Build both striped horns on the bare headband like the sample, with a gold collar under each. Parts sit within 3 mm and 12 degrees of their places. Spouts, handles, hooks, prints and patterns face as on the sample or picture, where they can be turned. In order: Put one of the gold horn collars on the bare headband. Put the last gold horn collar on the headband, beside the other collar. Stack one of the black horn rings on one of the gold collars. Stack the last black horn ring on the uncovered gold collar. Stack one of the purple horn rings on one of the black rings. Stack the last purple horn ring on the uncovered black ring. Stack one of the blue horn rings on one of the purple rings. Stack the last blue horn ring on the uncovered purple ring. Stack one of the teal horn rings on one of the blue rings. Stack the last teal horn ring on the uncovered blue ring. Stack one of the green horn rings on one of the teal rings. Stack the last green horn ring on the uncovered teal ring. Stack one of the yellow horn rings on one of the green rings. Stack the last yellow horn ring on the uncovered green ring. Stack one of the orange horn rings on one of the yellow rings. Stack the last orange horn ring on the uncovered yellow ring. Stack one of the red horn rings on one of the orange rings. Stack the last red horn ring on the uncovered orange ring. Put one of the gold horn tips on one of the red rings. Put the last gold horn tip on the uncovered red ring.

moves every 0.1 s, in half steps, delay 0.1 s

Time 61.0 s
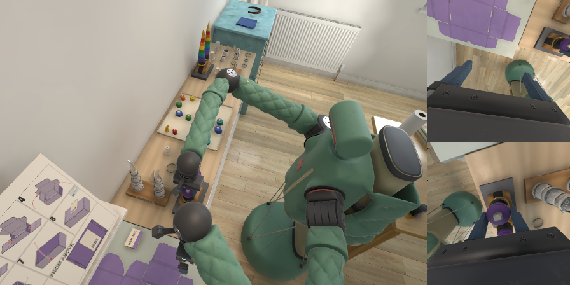C550 R495735375500600500404500528047e535675495 L500689304500600500523500597110e578690223

hold
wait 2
R503496503
hold
hold
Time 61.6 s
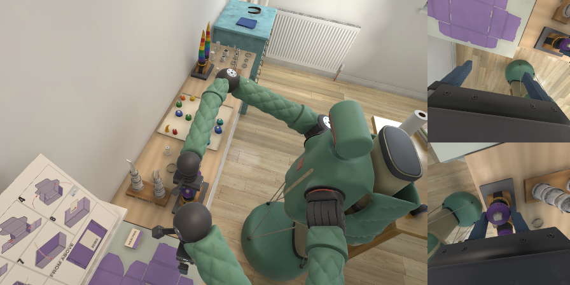C550 R494735375500600500404500528047e535675495 L500689304500600500523500597110e578690223

R504496501
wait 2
R503504503
R503510503
R503514503
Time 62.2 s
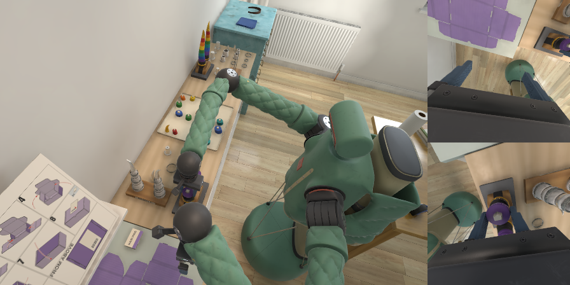C550 R495735375500600500404500528047e535675495 L500689304500600500523500597110e578690223

R502512501
R502514501
R502514501
R503516503
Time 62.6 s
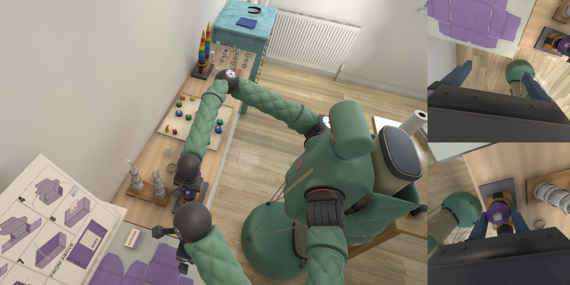C550 R495739375500600500404500528047e534677495 L500689304500600500523500597110e578690223

R503518503
R502518501
hold
R502504501
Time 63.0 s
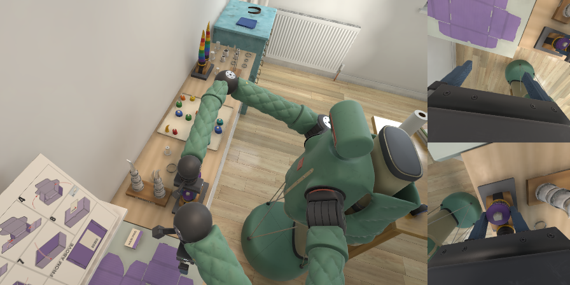C550 R495741375500600500404500528047e534678495 L500689304500600500523500597110e578690223

R502496501
hold
hold
hold
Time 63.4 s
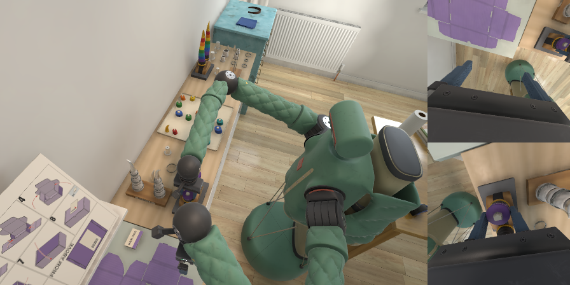C550 R495741375501600500404500528047e534678495 L500689304500600500523500597110e578690223

R501496503499500502516
hold
hold
hold
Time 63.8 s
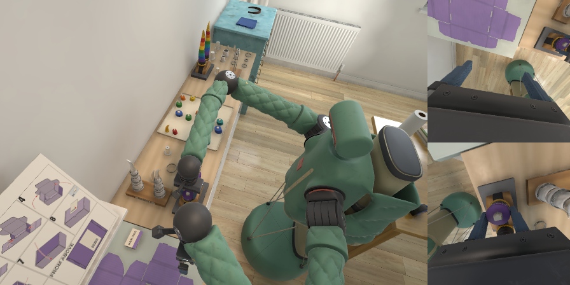C550 R495741375500600500404500528055e534678495 L500689304500600500523500597110e578690223

R504496501
hold
R503488503
R504472506
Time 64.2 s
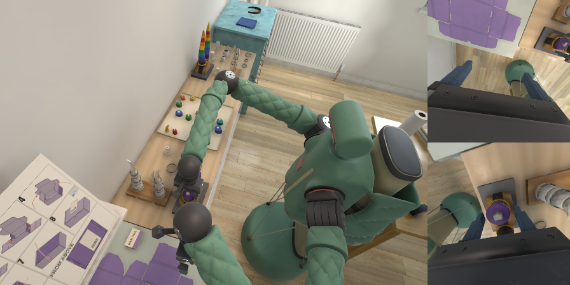C550 R495741375500600500404500528063e534678496 L500689304500600500523500597110e578690223

R509458527500498500500
R519456560
R528462593500490500500e527490578
R532474612498476499500e534500595
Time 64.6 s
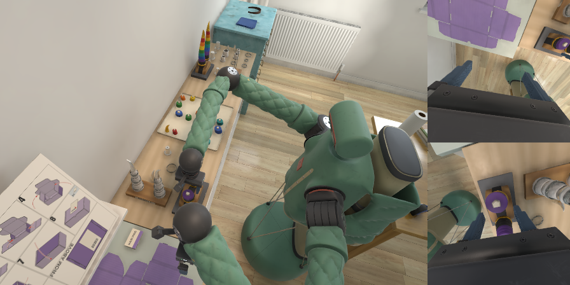C550 R497734381500600500404500527063e537674502 L500689304500600500523500597110e578690223

R535484621500464500500
R536496624501454498500
R537506622501448498500
R536514619501446498500
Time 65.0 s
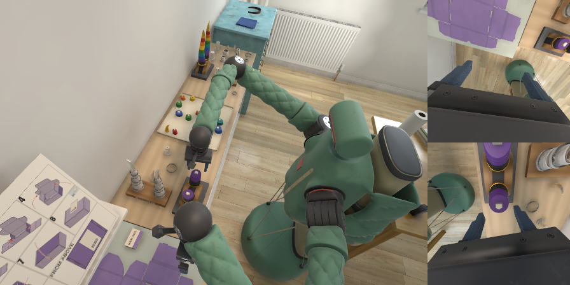C550 R504731406500600500400500503063e546675525 L500689304500600500523500597110e578690223

R536520624502444501500e554540603
R537524622500444500500e560540598
R538526620501446498500e565548598
R536528619501448498500e569548591
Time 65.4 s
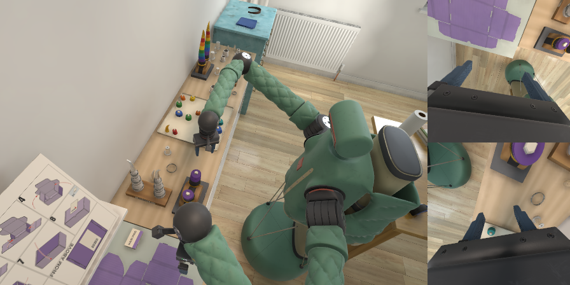C550 R512735431500600500407499463063e560683549 L500689304500600500523500597110e578690223

R534530619500446500500e575548587
R534532619502446501500e580548584
R536532617502446501500e585546577
R534532617501446498500e591542573
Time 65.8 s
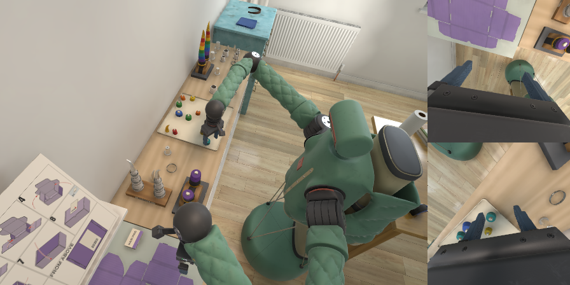C550 R519742457500600500429499430063e578693569 L500689304500600500523500597110e578690223

R533534620501446498500e596542569
R534534617500448500500e600542564
R533534610500456500500e597534554
R529532596502470501500
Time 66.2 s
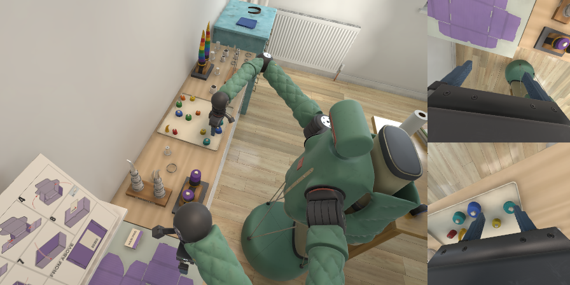C550 R528751485500600499465499406063e606703587 L500689304500600500523500597110e579691223

R523532576502482501500
R517530553
R511528534
R505522515500500500500
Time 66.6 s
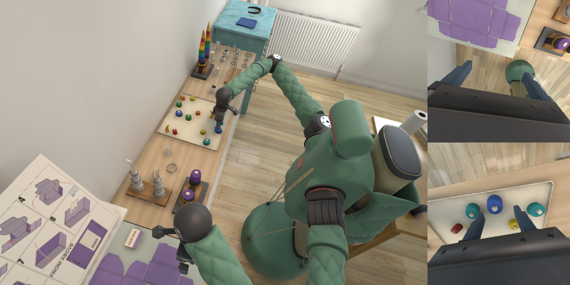C550 R532757498500600500476500403063e617707591 L500689304500600500523500597110e579691223

R503514503
hold
hold
hold
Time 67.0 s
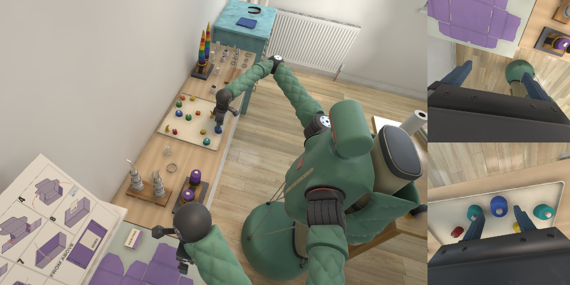C550 R533761500500600500476500403063e619709592 L500689304500600500523500597110e578691223

hold
hold
R500498500
hold
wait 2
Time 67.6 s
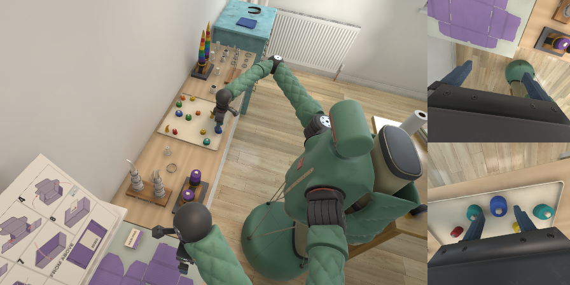C550 R532761500500600500476500403063e618709592 L500689304500600500523500597110e578691223

R502512501
R501528503500498500500
R501538503
R502538501
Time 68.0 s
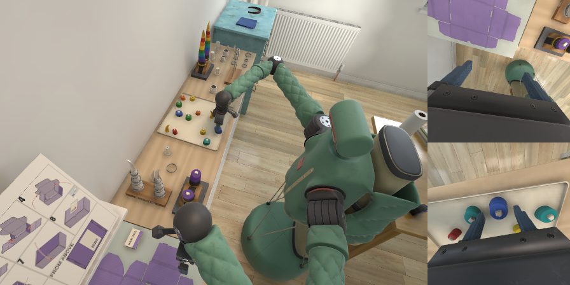C550 R532765500500600500477500403063e618710592 L500689304500600500523500597110e578691223

R504532501
R504520501500500500460e494502498
R502508501500500500460
R500500500500500500460
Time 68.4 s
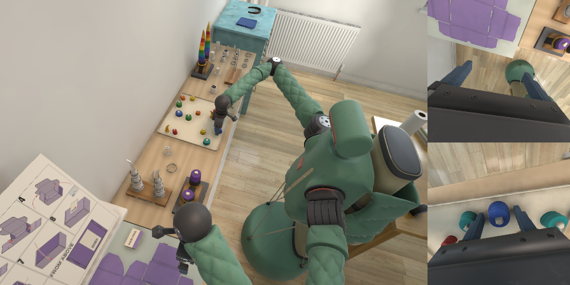C550 R532771500500600500477500403056e618713592 L500689304500600500523500597110e578691223

R502498501500500500460
R502496501500500500490
R501480496499500502490
R498462489499500502490
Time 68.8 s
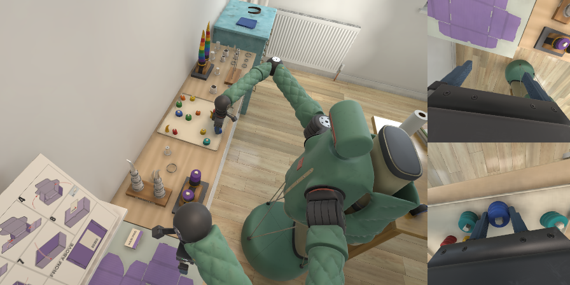C550 R532770499500600500477500403044e618712592 L500689304500600500523500597110e578691223

R492446459500504500500
R482440427500510500500
R472440401500528500500e394468451
R468442388500548500500e384460439
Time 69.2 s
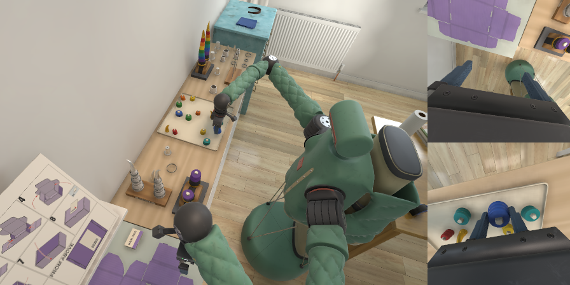C550 R529760489500600500472500404044e609709589 L500689304500600500523500597110e579691223

R468444382500562500500e381460429
R472450384500566500500e389462426
R471450385497568501500e397460420
R469450385497570501500e400460413
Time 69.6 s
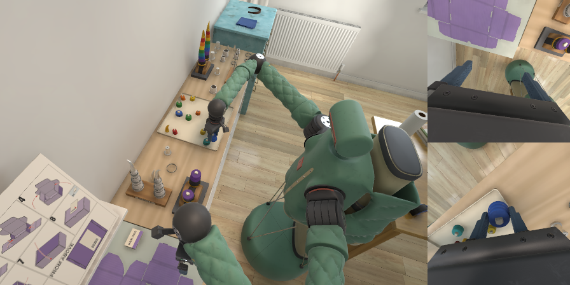C550 R521749464501600501432501426044e586699575 L500689304500600500523500597110e578691223

R467450384499570502500e404454406
R470450383500570500500
R471448381499572502500
R470448383499570502500e425452394
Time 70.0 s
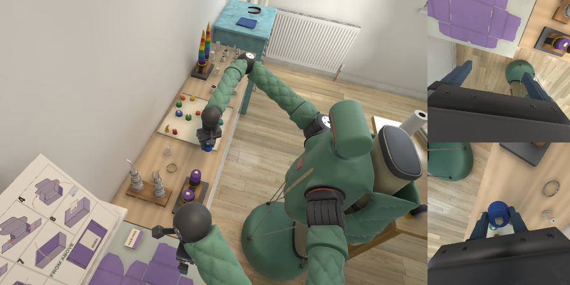C550 R514739438501600501405501469044e566689557 L500689304500600500523500597110e578690223

R469450385497568501500e433450391
R470454389497564501500e443454394
R473460397499550502500
R476468413499532502500
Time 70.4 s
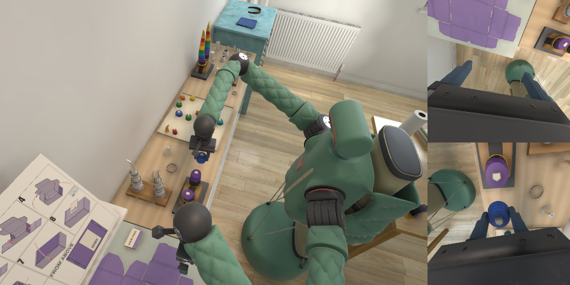C550 R506729414500600500402500517044e552677535 L500689304500600500523500597110e578690223

R484486439500516500500
R490498458
R497510480
R499514496
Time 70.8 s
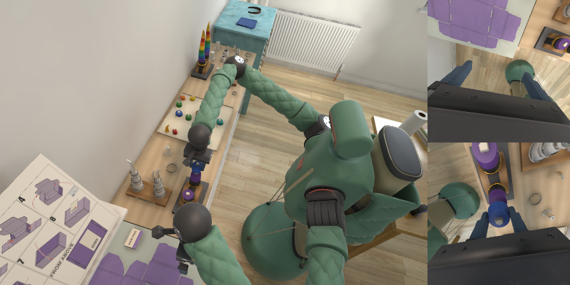C550 R502728401501600501404500528044e544674520 L500689304500600500523500597110e578690223

R504510501497500501500
hold
hold
hold
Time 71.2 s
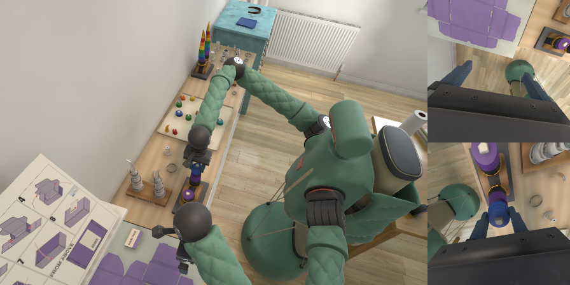C550 R502729401500600500404500528044e544675521 L500689304500600500523500597110e578690223

R502504501
R502510501
R501512503
R501512503
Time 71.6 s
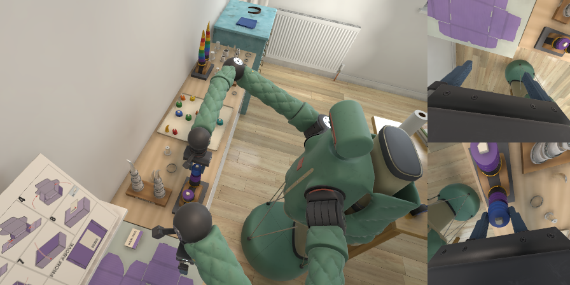C550 R502731401500600500404500528044e544676521 L500689304500600500523500597110e578690223

R502514501
R504514501
R504516501
R502520501
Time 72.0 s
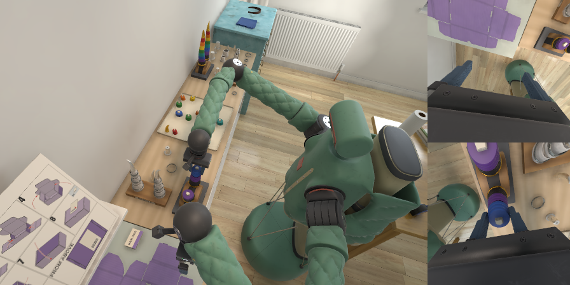C550 R502734401500600499404500528044e543677521 L500689304500600500523500597110e578690223

R502518501
hold
R502504501
R502498501
R502496501
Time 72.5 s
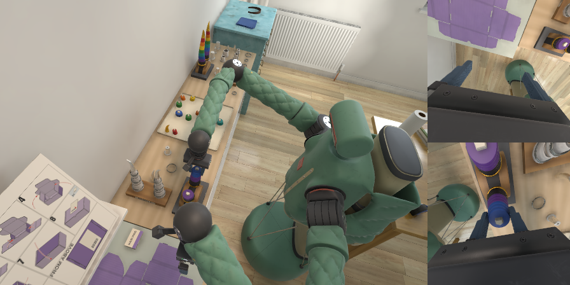C550 R502735401500600500404500528044e543678521 L500689304500600500523500597110e578690223

hold
hold
R502496501500500500516
hold
hold
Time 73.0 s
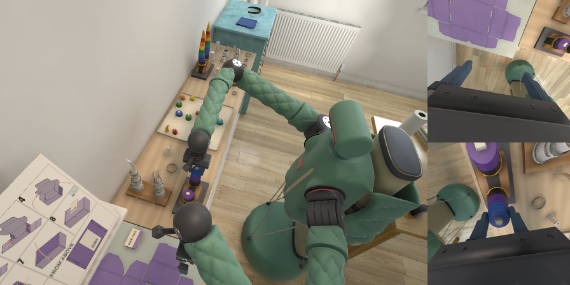C550 R502735401501600500404501527045e543678521 L500689304500600500523500597110e578690223

hold
R504486501e499494491
R503468503
R498458518
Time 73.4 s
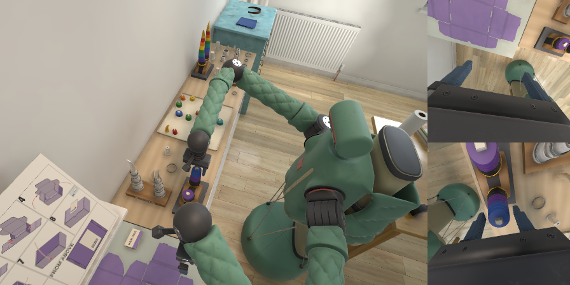C550 R502734401501600500404501527060e543677520 L500689304500600500523500597110e578690223

R490458545
R482474579500502500504
R473492609
R470512623e537528579
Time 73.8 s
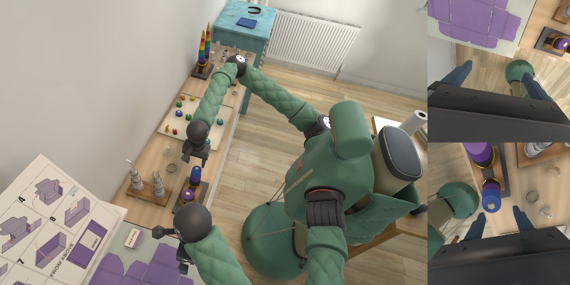C550 R500727409500600500404500528060e548675527 L500689304500600500523500597110e578690223

R470524625e540530578
R471528621
R470530623
R471528621
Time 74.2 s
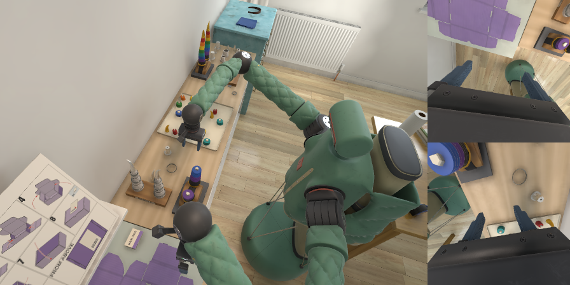C550 R494732436501600500404501528064e558680545 L500689304500600500523500597110e578690223

R470528625e542534560
R469530627e544530556
R467528626e540530548
R468530623e538532543
